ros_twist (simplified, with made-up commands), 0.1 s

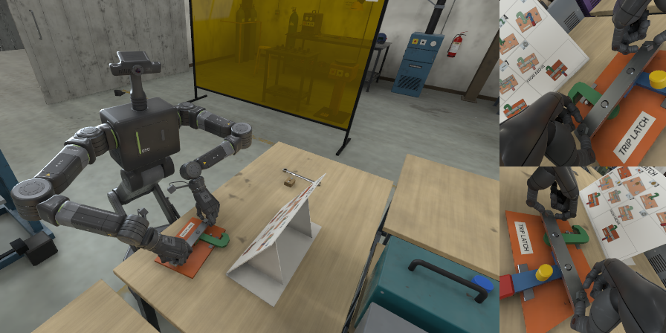R 540 -207 31, 0 0 -100, 50 87 0, 12, tips 17 28 106, 18 67 108, 6 43 74, -10 40 66, -22 39 59. L 469 -21 31, -1 0 -100, -100 -1 1, 13, tips 18 -27 106, 17 -67 108, 7 -44 74, -10 -41 66, -22 -39 60. Base. Camera 1084 -479 818, -55 63 -56, 73 69 6

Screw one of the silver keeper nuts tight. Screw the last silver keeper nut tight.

right_twist: {linear: {x: -0.002, y: 0.008, z: 0.000}, angular: {x: 0.00, y: 0.03, z: 1.86}}
right_gripper: {position: 0.012}
right_thumb: {thumb_x: 0.000, thumb_y: 0.000, thumb_z: 0.000}
right_index: {index_x: 0.000, index_y: -0.011, index_z: 0.000}
right_middle: {middle_x: 0.000, middle_y: 0.000, middle_z: 0.000}
right_ring: {ring_x: 0.000, ring_y: 0.000, ring_z: 0.000}
right_little: {little_x: 0.000, little_y: 0.000, little_z: 0.000}
left_twist: {linear: {x: -0.002, y: 0.001, z: -0.004}, angular: {x: 0.07, y: 0.00, z: 1.83}}
left_gripper: {position: 0.013}
left_thumb: {thumb_x: 0.000, thumb_y: 0.000, thumb_z: 0.000}
left_index: {index_x: -0.001, index_y: 0.016, index_z: 0.000}
left_middle: {middle_x: 0.000, middle_y: 0.000, middle_z: 0.000}
left_ring: {ring_x: 0.000, ring_y: 0.000, ring_z: 0.000}
left_little: {little_x: 0.000, little_y: 0.000, little_z: 0.000}
cmd_vel: {linear: {x: 0.000, y: 0.000}, angular: {z: 0.00}}
